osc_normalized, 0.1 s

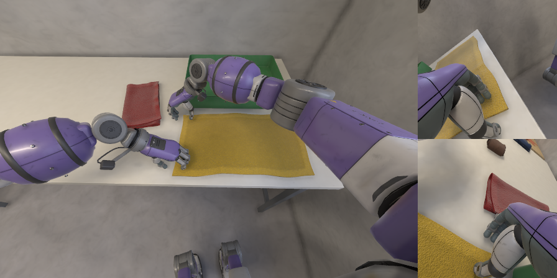R 599 2 23, -2 -6 -100, 27 96 -7, 47, tips 15 16 125, 21 78 125, 4 78 125, -12 79 122. L 385 59 23, -2 -6 -100, 20 98 -6, 46, tips 15 -16 124, 21 -77 125, 4 -77 125, -12 -78 122. Base. Head -12 56. Camera 161 -14 486, 55 -12 -83, -21 -98 0

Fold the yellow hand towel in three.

[-0.003, 0.003, -0.008, -0.001, 0.005, 0.012, 0.03, 0.000, 0.000, 0.000, 0.000, 0.000, 0.000, 0.000, 0.000, 0.000, 0.000, 0.000, 0.000, 0.001, 0.004, -0.005, -0.015, -0.010, 0.003, 0.04, 0.000, 0.000, 0.000, 0.000, 0.000, 0.000, 0.000, 0.000, 0.000, 0.000, 0.000, 0.000, 0.000, 0.000, 0.000, 0.000, 0.000]
